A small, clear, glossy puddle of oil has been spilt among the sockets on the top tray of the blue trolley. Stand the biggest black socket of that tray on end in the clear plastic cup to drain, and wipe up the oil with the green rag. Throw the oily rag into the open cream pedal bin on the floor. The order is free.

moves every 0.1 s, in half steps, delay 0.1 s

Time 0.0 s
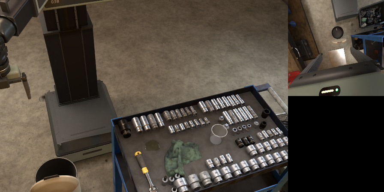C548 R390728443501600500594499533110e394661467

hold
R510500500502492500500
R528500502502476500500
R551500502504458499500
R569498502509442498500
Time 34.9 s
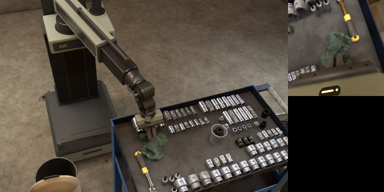C548 R530789440519594471404511473007e502727479

R514500472
R467500462
R437500467
R430500481
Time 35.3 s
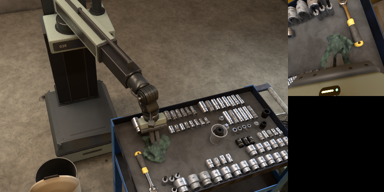C548 R526790434520594472404512473007e500727473

R437500507
R457500528
R500500539
R539500539
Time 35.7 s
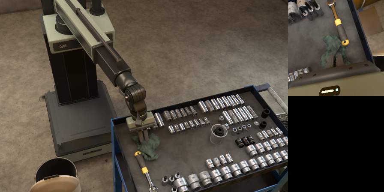C548 R519789438520594471404512473006e492727478

R561502529
R565500513
R539500488
R505500466
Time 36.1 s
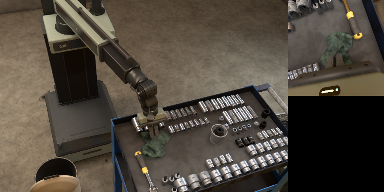C548 R530790441519594471404511473006e503727480

R467500461
R441500469
R428500485
R432500502
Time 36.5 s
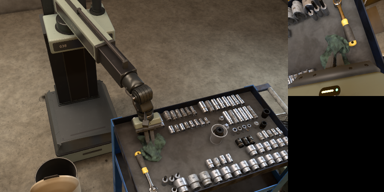C548 R521790435520594472404512473006e494727475

R466500526
R508500542
R542500542
R559500529
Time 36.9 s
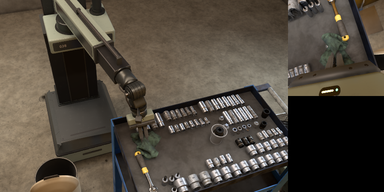C548 R521789442520594471404512473006e494727482

R560500504
R546500483
R502500470
R458500465
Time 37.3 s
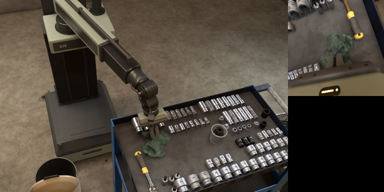C548 R529790440519594471404511473006e502727479

R433500470
R430500485
R445500511
R466500534
